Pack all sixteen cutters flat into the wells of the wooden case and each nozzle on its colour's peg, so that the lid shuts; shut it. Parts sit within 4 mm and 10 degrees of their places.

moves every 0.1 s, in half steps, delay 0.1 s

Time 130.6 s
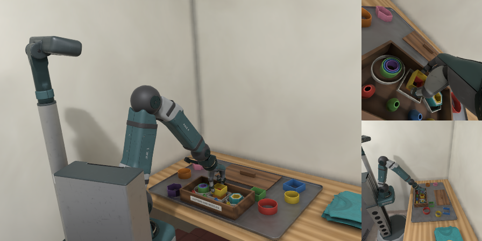C517 R524681585499600501571500571030t515515624i515576625m507544567e465563518

R499516498
R499512498503500498500
R499510498
R499508498
R500506500
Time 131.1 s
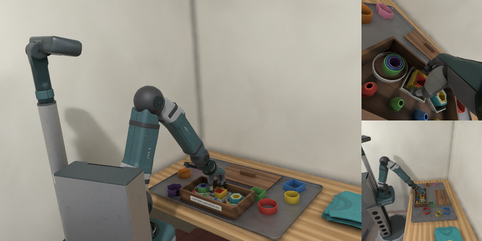C517 R523685585500600503571498571030t515515624i515576625m507544567e467564520

hold
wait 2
Rt500503500i501497500
Rt501500500i500499500
R499502498t500498500i500502500
Rt500496500i500504500
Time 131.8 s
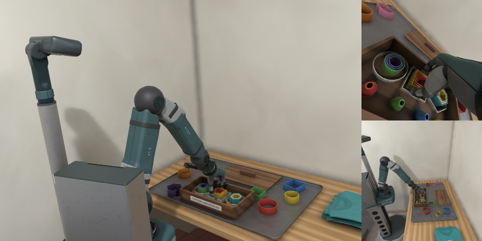C517 R523685585500600503571498571031t515514624i515577625m507544567e468564520

Ri500503500
R500500500
Rt500499500i500502500m500500503
Rt500501500
Rt500501500m500500505
Rm500500504
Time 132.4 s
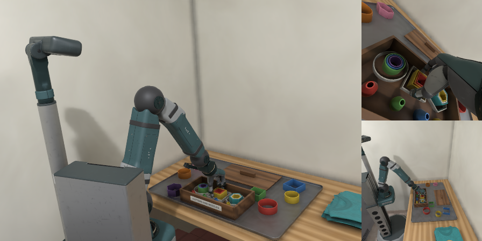C517 R523685585500600503571498571036t515511624i515581625m507544569e467564520

R500488500m500500504
R500466500
R517450496499500498500
R547446491496504498500
R576458489495506496500
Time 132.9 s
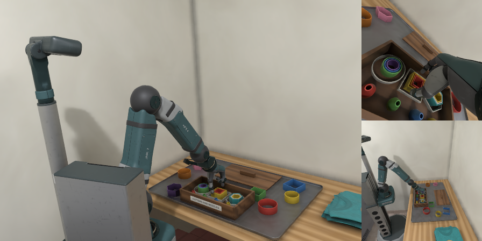C517 R524679584501600503571498571036t515512624i515582625m506544574e464563517

R595474485494508494500
R602486482494508494500
R606494480492506495500
R607500479491506494500
R607506479493504493500
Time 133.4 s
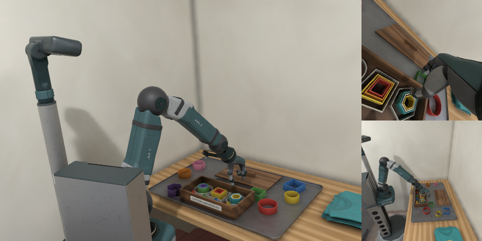C517 R548672581504600497575499566036t515512624i515582625m506544574e472565518

R606508480493504493500
R606512480494504494500
R605514478494502494500
R603518479493500493500
R600520481493500493500
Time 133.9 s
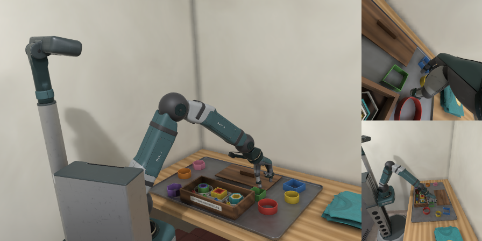C517 R576675575508599490577500564036t515512624i515582625m506544574e488573523

R594524483494500494500
R574526486495500496500
R548526490498500497500
R526518493500500496500
R512510497
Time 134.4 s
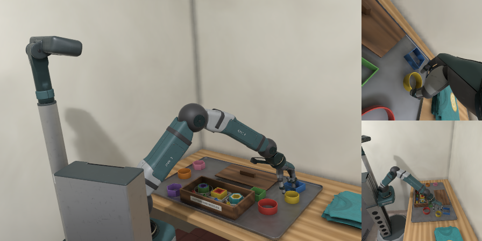C517 R597681571512598485577501564036t515512624i515582625m506544574e502584526

R506504498
hold
hold
hold
R500502500t500494500i500506500
R502506499
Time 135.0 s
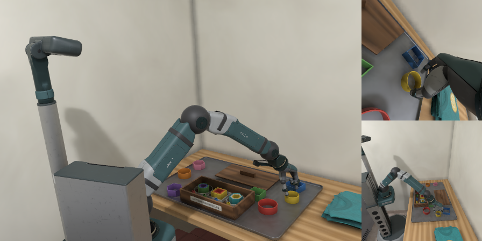C517 R599682571513598485577499564036t515512624i515582625m506544574e503585526

R502514499t500495500
R500522500
R500522500
R500518500
hold
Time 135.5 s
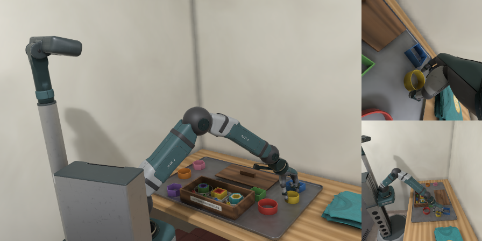C517 R599687571513598485577499564044t515507624i515587625m506544574e505587526

hold
R500500500
hold
Rt500506500i500495500
hold
Ri500495500
Rt500504500i500495500
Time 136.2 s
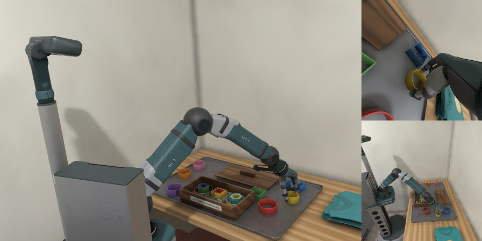C517 R599688571513598485577499564037t515511624i515583625m506544574e505587527

Rt500499500i500499500
Rt501503500i501496500m500500499
R498496501t501504500i501495500m500500497
R494478502498498501500t500506500
R484456505i500495500m500500497
R456446514500494500500m500500497
R426448521500490500500m500500497
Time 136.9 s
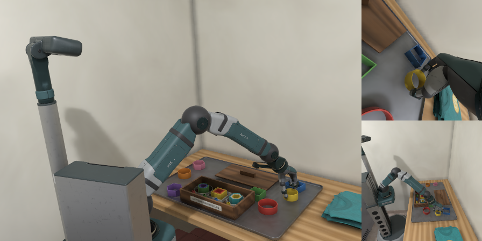C517 R598683571513598484576500564036t515512625i515581626m507544571e503585526

R406456527500488500500m500500497
R398464530500486500500
R395472532500486500500
R393478533499484503500
R391482534499482503500
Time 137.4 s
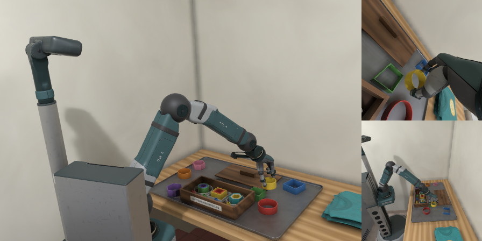C517 R574672578516598486569499573036t515512625i515581626m507544567e486572523

R391484534499482503500
R390488535501480502500
R388490536500480500500
R388494536499478503500
R390498535499478503500
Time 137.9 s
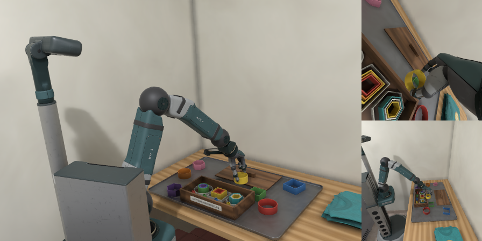C517 R546668587518598489555499583036t515512625i515581626m507544567e470565519

R388502536499476503500
R388506536500476500500
R393516533500476500500
R403524531501478502500
R431530523499484503500
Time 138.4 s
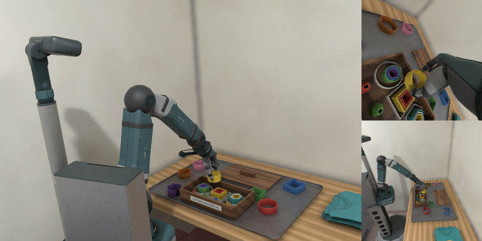C517 R519669595520598493537500593036t515512625i515581626m507544567e460562516

R459530514499490503500
R479520509
R489510505
R495504503
hold
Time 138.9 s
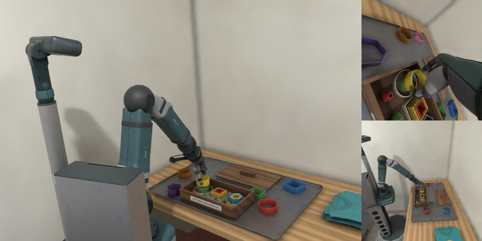C517 R508675598519598494529500596036t515512625i515581626m507544567e460563518

hold
Rt501506500m500500499
hold
hold
R501504497501502502500
R502508496501504502500
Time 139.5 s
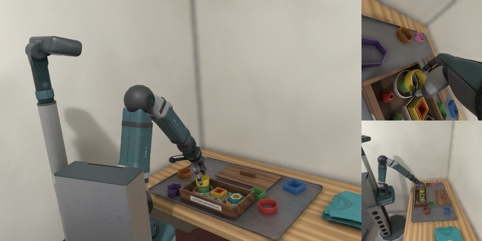C517 R508675599519598494529500596036t515512625i515582626m507544566e460563518

R502512496
R501518497
R500526500
R501530502
R500526500
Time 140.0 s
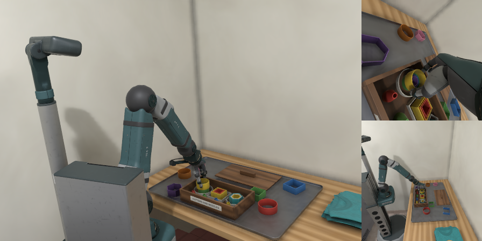C517 R508680598518598494531500595035t515512625i515582626m507544566e461563521

R500520500
R500514500
R500508500
R500504500
hold
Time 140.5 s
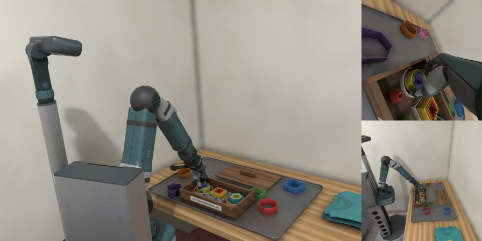C517 R509685598518598494531500595035t515512625i515582626m507544566e464565524

hold
Rt500504500i500496500
R499500498t500501500i500499500
Rt500499500i500501500
Rt500497500i500503500
Rt500497500i500503500
hold
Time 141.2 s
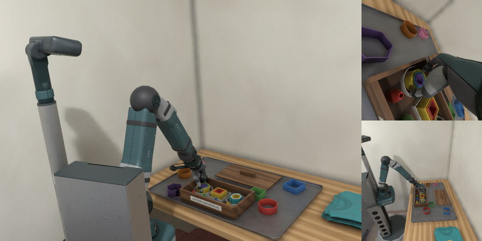C517 R508685598518598494531500595039t515510625i515584626m507544566e464565524

Rt500498500m500500503
Rm500500505
R500496500m500500506
R500476500m500500505
R500454507
R498446537501498502500
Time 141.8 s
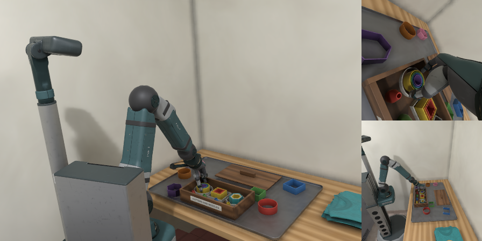C517 R508682598518598494531500595041t515508625i515585626m507544573e463564523

R498450570500496504500
R498468596500496504500m500500501
R496482609502496506500
R496496612502496506500
R494502613503496505500
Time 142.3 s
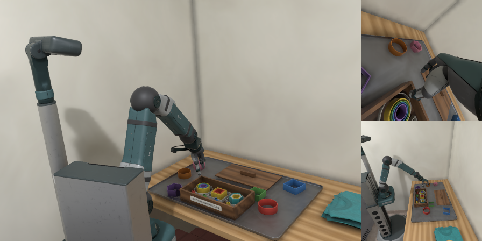C517 R508672620514599495527501596041t515508625i515585626m507544574e463566528

R494508613503496505500
R494512613503498505500
R496518612503498505500
R495522610503500505500
R496526605503500505500
